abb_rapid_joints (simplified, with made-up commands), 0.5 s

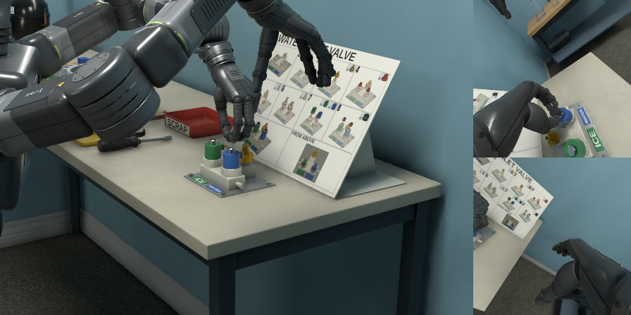R joints 126 48 -81 89 -85 85 -158, 541 -221 282, 0 0 -100, 92 38 0, 96, tips 15 -12 123, 21 106 124, 4 106 125, -13 107 122, -28 104 102. L joints 124 38 -106 104 108 -49 3, 494 51 116, -1 0 -100, -50 87 1, 16, tips 15 -31 124, 23 -62 125, 5 -61 125, -10 -42 56, -22 -42 51. Torso joints 195. Camera 261 -1452 564, 15 94 -31, 99 -16 1
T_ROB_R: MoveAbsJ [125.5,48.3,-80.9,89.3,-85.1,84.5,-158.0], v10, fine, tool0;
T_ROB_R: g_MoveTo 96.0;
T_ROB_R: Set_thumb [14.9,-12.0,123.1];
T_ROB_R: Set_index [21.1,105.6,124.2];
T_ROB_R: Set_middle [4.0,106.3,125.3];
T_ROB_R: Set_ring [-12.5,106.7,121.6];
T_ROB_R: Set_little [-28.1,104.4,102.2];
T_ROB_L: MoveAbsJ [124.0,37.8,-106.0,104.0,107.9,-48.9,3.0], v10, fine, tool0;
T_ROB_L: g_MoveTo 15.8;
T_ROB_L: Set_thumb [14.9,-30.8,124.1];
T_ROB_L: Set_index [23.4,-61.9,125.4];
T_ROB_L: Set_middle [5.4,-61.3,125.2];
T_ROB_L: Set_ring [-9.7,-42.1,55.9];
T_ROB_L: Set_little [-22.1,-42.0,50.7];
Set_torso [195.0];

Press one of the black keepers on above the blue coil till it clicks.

T_ROB_L: MoveAbsJ [123.2,37.8,-106.5,104.4,106.7,-47.9,3.5], v20, fine, tool0;
T_ROB_L: g_MoveTo 0.7;
T_ROB_L: Set_thumb [15.5,-47.9,118.4];
T_ROB_L: Set_index [22.0,-52.6,122.5];
T_ROB_L: Set_middle [5.4,-52.3,121.6];
T_ROB_L: Set_ring [-9.8,-42.3,55.8];
T_ROB_L: Set_little [-21.8,-42.1,50.6];
